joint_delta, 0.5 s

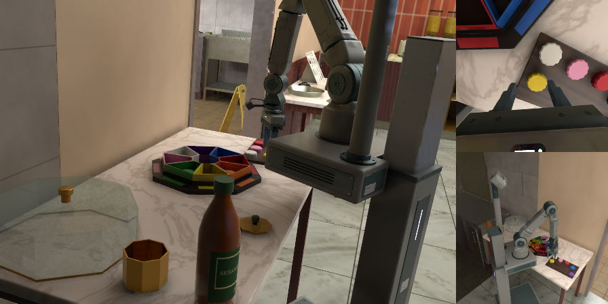R joints 15 36 5 139 -28 6 -42, 374 -53 68, -1 1 -100, 86 -52 -1, 60. Torso joints 601. Base. Camera -608 1177 541, 66 -69 -31, -70 -71 8

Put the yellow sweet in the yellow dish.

R499524478489499481505500 B500500500
